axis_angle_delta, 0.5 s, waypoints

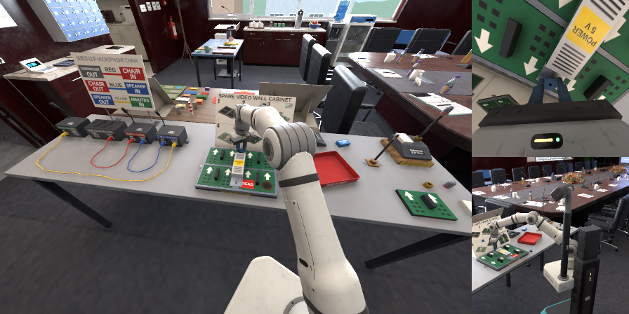R 515 517 852, 0 1 -100, -88 48 1, 25. Base. Camera -9 196 1428, 58 39 -71, 56 -83 0

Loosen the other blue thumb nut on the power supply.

position: -0.1 0.0 0.0; rotation: 0.00 0.00 1.00 44.1; gripper: 0.0
base: 0.0 0.0 0.0
